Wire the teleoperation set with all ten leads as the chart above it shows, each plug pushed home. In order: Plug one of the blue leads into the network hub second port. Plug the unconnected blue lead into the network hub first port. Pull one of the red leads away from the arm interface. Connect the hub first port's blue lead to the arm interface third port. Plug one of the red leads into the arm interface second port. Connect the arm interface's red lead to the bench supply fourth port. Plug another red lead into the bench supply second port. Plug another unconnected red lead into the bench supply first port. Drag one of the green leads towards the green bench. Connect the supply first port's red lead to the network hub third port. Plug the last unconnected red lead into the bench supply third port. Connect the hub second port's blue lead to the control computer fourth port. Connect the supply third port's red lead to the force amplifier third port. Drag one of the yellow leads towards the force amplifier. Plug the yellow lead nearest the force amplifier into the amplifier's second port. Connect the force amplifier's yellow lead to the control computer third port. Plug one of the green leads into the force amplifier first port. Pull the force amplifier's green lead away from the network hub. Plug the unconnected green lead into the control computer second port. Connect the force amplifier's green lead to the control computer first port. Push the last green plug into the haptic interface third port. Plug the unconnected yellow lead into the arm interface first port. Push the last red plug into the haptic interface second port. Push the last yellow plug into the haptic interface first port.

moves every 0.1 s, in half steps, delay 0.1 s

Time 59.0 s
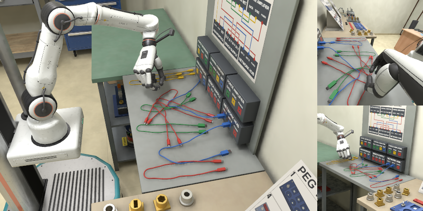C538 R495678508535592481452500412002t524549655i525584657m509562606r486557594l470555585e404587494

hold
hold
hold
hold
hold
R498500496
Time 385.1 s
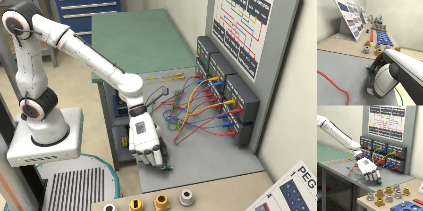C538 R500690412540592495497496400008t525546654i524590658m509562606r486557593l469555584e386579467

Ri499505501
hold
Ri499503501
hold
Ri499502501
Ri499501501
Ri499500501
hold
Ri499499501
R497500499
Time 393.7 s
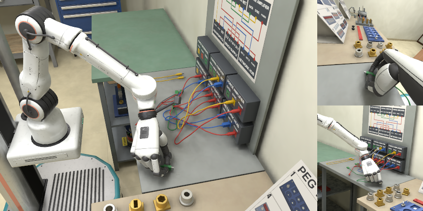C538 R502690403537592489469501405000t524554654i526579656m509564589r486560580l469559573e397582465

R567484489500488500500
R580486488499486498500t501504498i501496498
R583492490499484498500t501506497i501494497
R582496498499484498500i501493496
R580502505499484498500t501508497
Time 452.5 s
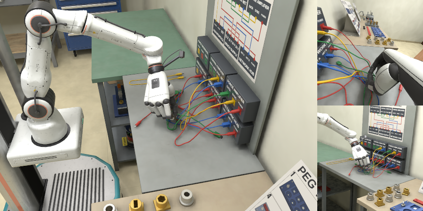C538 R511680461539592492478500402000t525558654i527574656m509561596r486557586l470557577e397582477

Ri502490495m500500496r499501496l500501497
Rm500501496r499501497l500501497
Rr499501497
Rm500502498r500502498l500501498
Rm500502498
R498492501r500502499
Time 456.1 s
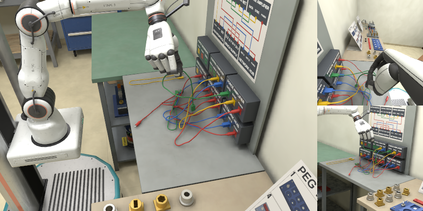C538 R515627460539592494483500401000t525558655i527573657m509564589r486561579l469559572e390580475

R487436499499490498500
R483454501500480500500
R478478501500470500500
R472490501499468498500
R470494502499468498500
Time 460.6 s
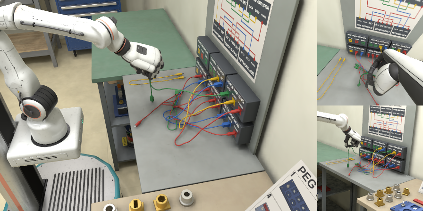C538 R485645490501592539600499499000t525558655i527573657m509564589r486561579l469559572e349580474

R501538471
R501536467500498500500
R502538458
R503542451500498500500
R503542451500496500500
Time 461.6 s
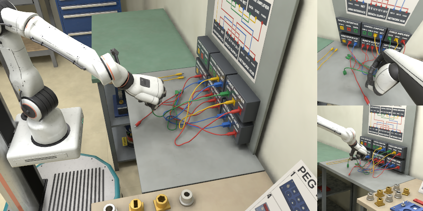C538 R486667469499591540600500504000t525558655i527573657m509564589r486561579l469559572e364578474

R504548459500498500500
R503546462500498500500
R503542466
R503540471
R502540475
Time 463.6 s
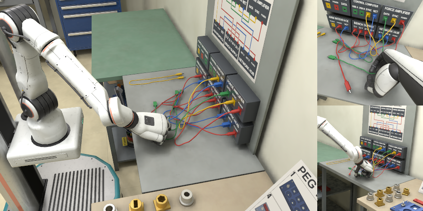C538 R489693450498592540600500506000t524551654i526582656m509562599r486558589l469557579e384579463

Rm500500503r500500503l500500502
Rr500500503l500500502
Rt500501500l500500502
hold
Ri500499500l501499501
R500496500l501499501
R500480500
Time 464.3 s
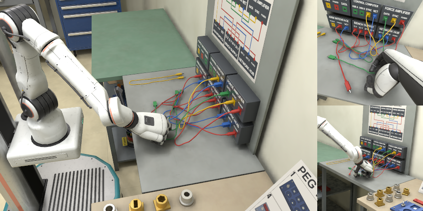C538 R489693450498592540600500506003t524549654i526585657m509562606r486557594l469556584e384579463

R498464501
R498456505500502500500
R498456516500506500500
R496444537499514498500
R495436554499520498500
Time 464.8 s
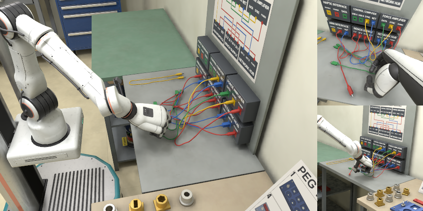C538 R489683453500592540600500502003t524549654i526585657m509562606r486557594l470556584e379578466

R495432559497524499500
R495442550500522500500
R496464530500512500500
R499488509
hold
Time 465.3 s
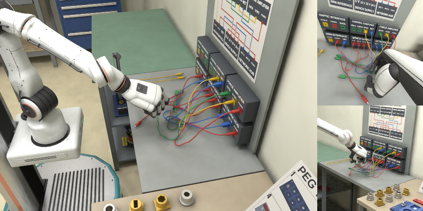C538 R488670465507592538599499485003t524549654i526585657m509562606r486557594l470556584e359578476

hold
hold
hold
R515466504t500497500i499503500
R531432506
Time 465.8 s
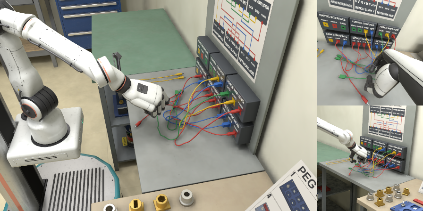C538 R488669465506592539599499485003t524549654i526585657m509562606r486557594l470556584e360578476

R541412509
R544410516
R545424539502498499500
R546444565505496496500
R542472587507494495500
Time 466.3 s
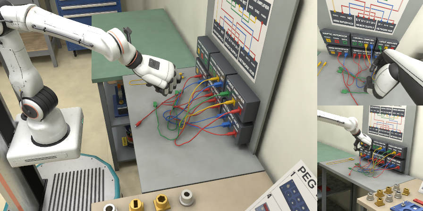C538 R500647472506592539599499486007t524546655i525588657m509562606r486557594l470556584e363578473

R537490595507494495500
R533500601508494494500
R534502603509492492500
R531514598508492492500
R526530587508494494500
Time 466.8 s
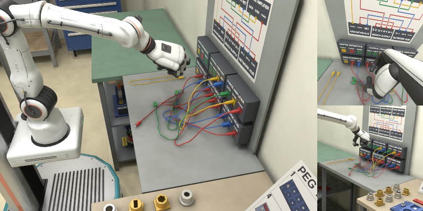C538 R510645499507589545600496493007t524546655i525588657m509562606r486557594l470556584e369578471

R517562554
R505594522
R500608504
R497606499
R497600497
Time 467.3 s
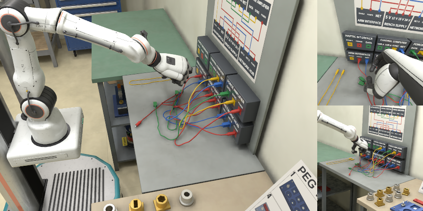C538 R513666510507588547600495496008t524546655i525588657m509562606r486557594l470556584e378578471

R498590494
R498554494
R498518494
hold
hold
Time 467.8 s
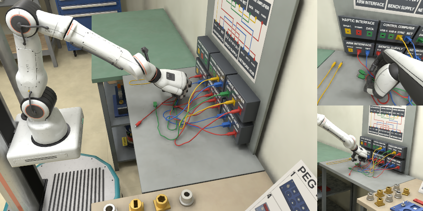C538 R513681510507588548600494495008t524546655i525588657m509562606r486557594l470556584e386579472

R499518522500500496500
R501536543499500492500
R500544535
R497540514499502498500
R499528503
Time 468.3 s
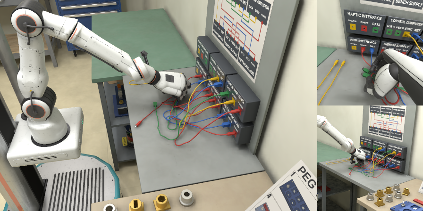C538 R514689516510588547599491495008t524546655i525588657m509562606r486557594l470556584e389579473

R497518499
R497508499
R497502499i500499499
R491502499
R483504501501500502500
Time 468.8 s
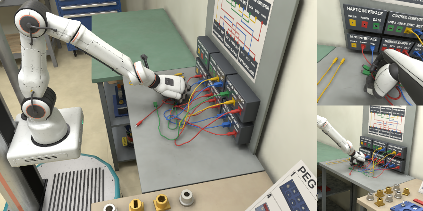C538 R514692516511588547599491494008t524546654i525588657m509562606r486557594l470556584e391580473

R478504501502500504500
R477504501500500504500
R477504501500500504500
R478504501i500497499l501500501
R487506499
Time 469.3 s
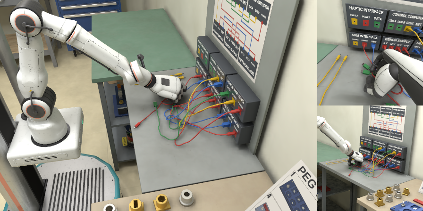C538 R509692516509588547600493494008t524546654i525589657m509562606r486557594l470556584e388579473

R493508499
hold
R496506500i500497500
Rr500499500
hold
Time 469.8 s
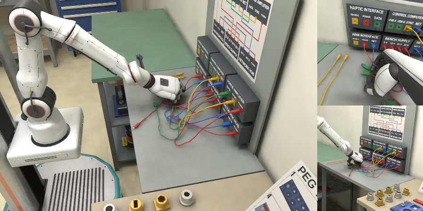C538 R508693516509588547600493494008t524546654i525588656m509562606r486558594l470556585e387579473

R496504500502500504500
R496494500
R496484502499498503500i501496499
R498482510497490503500
R502486519495482504500
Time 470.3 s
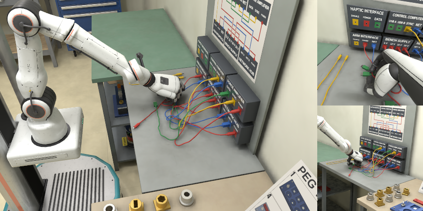C538 R507691517507588547600494496007t524546654i525586656m509562606r486557594l470556585e386579473

R504490524494476507500i500501500
R501492523492474508500i499502500
R499494513495484504500
hold
R500498500
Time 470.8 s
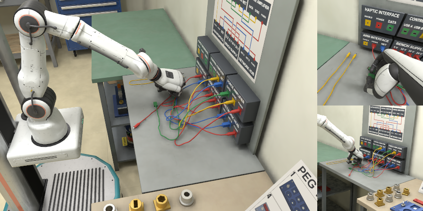C538 R507689522495591542599499514007t524546654i525587656m509562606r486557594l470556585e391580474

hold
hold
R496502502502496490500
R494508502505492482500
R496512500504494485500
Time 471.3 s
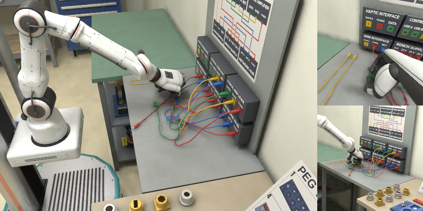C538 R507690522498590543599494516007t524546654i525587656m509562606r486557594l470556585e391580474

R497512499
R499508498
R499504498
Ri500501501
Ri500502502
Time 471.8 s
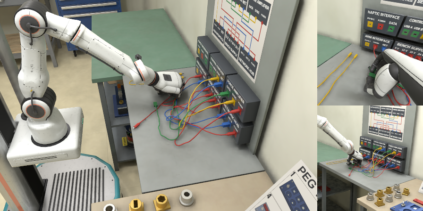C538 R507692522502590544598489518007t524546654i525586655m509562606r486557594l470556585e391580473

Ri499502502
hold
Rt500502500i499500502
Rt500505500i500496501
hold
Rt500504500i501496500
Rt500503500i501496500
Ri500496501
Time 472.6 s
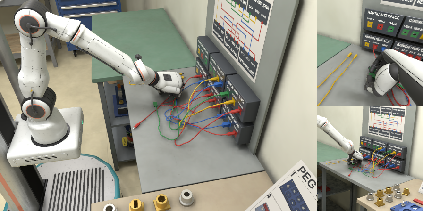C538 R507692522502590544598489518001t525551654i526583656m509562606r486557594l470556585e391580473

Rt500503500i500496501
Rt500503500i500496501
Rt500504500i500496501
Rt500499500i500496501
Ri500496501
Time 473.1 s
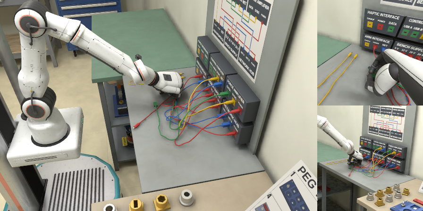C538 R507692522502590545598489518000t524554655i526577656m509562606r486557594l470556585e391580473

Ri500496501
Ri500496500
Rt500501500i500500501
Rt500505498i500498499m500500499r500501498l500500499
Rt501509496i501495497m500499495r500500496l500500496
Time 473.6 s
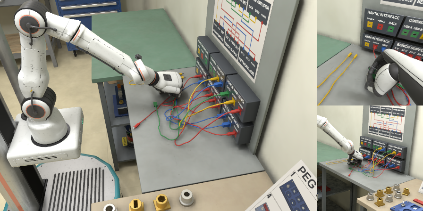C538 R507692522502590545598489518000t524553655i527572656m509562606r486557594l470556585e391580473

R498504501t501511495i501492496r500500496l501500496
R500502500m500500495r500500496l501501496
R503502501t501510496i501493497m500500495r500500496l501501496
Rr500500496
R502502499t501511496m500500496r500501496l500501497
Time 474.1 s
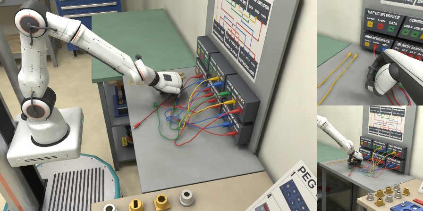C538 R507692522502590544598490518000t524555654i527571655m509562599r486557588l470557579e392580473

Ri501493496m500500496r500501496l500501497
R500502500m500500496r500501496l500501497
Ri502492496m500500496r499501496l500501497
Rm500501496l500501497
Rr499502498
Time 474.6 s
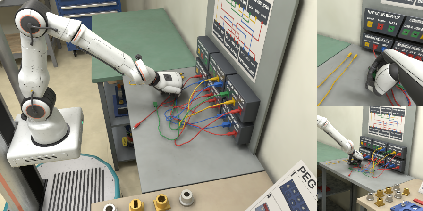C538 R508692523502590544598490518000t524555654i527571655m509561593r486558582l470558574e392580473

R500492500m500502498
R500480500r500502499
R500470500498502501500i500491495r500502499
R498468501t502511495
R498470505494504502500
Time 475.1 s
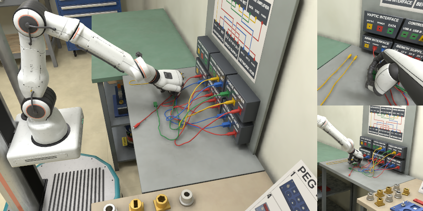C538 R508688523502590544598490517000t524556654i529571656m509564589r486560580l469559572e390580473

R499468509489506505500t501510495i499493496
R502466510487508506500
R502466510487508506500t502511495i501492495
R502464510487508506500t501507496i501495497m500501498r500502498l499501498
R502464510487510506500t501502499i501500500m500501496r500501497
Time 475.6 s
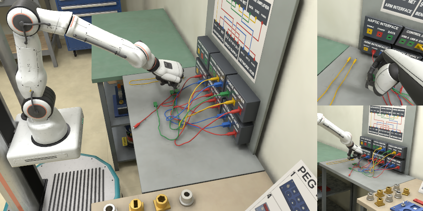C538 R508680525500593536599495512000t524557654i527572656m509564589r486561580l469559572e384579474

R502464510487510506500t501501499i500501500m500500501r499500500l500500501
R502474506490506502500t500500499i500501500m500499505r500498504l502498504
R500488500494502501500t500501499m500498507r500498506l502498505
Rm500499506l501499504
Rr500499503l501499503
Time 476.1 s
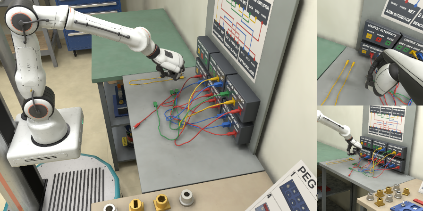C538 R508673526499596527600499505000t524555654i527574656m509563592r486560582l469558574e383578475

Rm500500502
Rt503500502i499506503m500499504
Rt536520499i496542516m499499529r500495511l501499503
Rt558541488i498592508m495540574r498512560l501499530
Rt558560470i508609484m495617569r491575584l489530565
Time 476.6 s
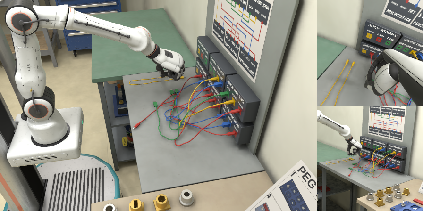C538 R508673526499596527600500505000t534559657i525586663m509560604r486558587l470557578e383578475

Rt528565457i511582467m498647520r488641545l473591557
Rt501553459i512538474r492625498l470612514
Rt494529474i506511489l481579482
Rt493510492i501494505m501503497l497526485
Rt497487509i490459531m499456523r501482512l502505496
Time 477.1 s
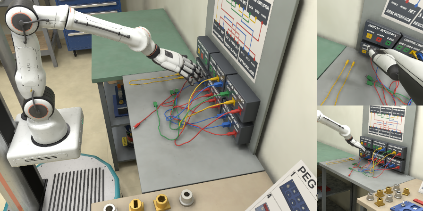C538 R508673526499596527600499506041t587643606i537702641m506709654r475695649l441663632e383578475

Rt488465519i487413541m500392515r504420523l506469517
Rt472446516i491384526m502366462r508372484l518411507
Rt454438500i497410505m503405433r509390436l524394465
Rt463455492i501455495m503464446r503445432l517428441
Rt478476491i501487497m501495481r501490461l510479451
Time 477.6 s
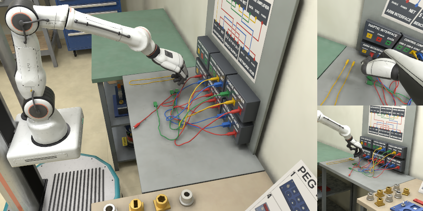C538 R508673526499596527600500506000t555591624i523583681m507567630r484567635l458576634e383578475

Rt490491496i501494498r501498490l504499482
Rt496497498i500497499m500500494r500500494l501501494
R501490502498502501500t498497499i500498499m500500494
R503478503496506500500t498498499i500499500r500501497
R507500506492512501500
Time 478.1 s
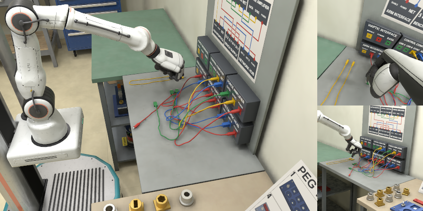C538 R508673526499597526600500505000t531564615i524569677m509562607r486556595l468555585e383578475

R508542509486518502500
R507566512487516501500
R503564507
R500548500
R499532498
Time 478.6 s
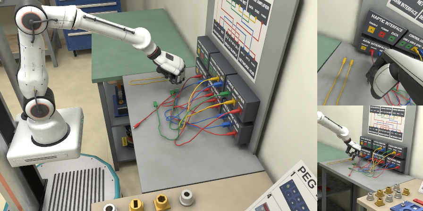C538 R511681528500598518600501493000t530563614i524568677m509562606r486557594l468555584e389580478

R499518498
R497512499
R497508499
hold
hold
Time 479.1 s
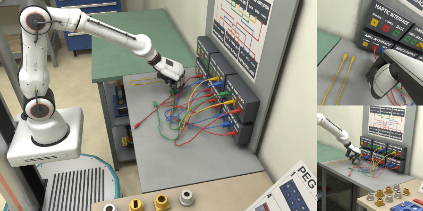C538 R511688528501598518600500494000t530563614i524568677m509562606r486557594l468555584e391580479

R499500492
R499498487i500501500
R496498485
R493498483
R491496480
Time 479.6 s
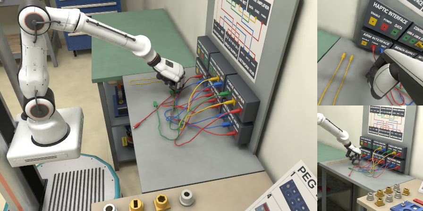C538 R510689526501598518600500494000t530562614i525566676m509562606r486557594l468555584e390580478

R492498475i499502501
R497498473
R500498474i499503501
R491498478
R480498485
